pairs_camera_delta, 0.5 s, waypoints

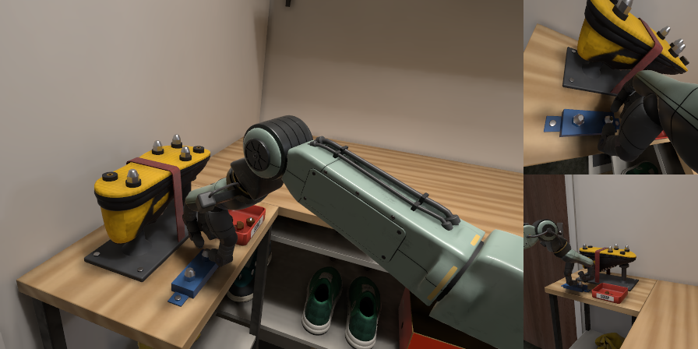R -93 136 579, -9 92 39, -64 -35 68, 13, tips 22 34 129, 24 79 131, 8 52 90, -13 48 80. Camera 386, 9 -92 -39

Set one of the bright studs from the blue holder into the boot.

position x=-1 y=+6 z=+3 rotation rx=+0.1 ry=-0.1 rz=+0.2 grip=-1 thumb thumb_x=+0 thumb_y=+1 thumb_z=-1 index index_x=+0 index_y=+0 index_z=+0 middle middle_x=+0 middle_y=+1 middle_z=+0 ring ring_x=+0 ring_y=+0 ring_z=+0
